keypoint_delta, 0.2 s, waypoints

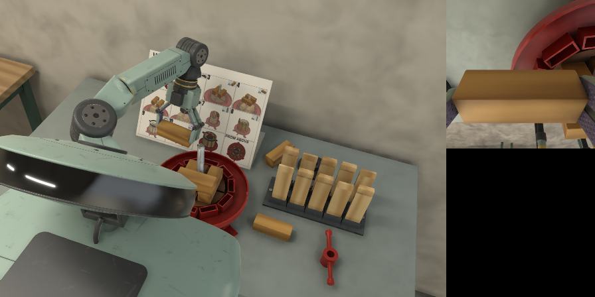R -89 891 919, -17 92 -34, 89 0 -45, 109. Base. Camera 1068, 4 72 69, 100 -6 0

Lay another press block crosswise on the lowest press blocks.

R500500500508500497491500505 B492470501
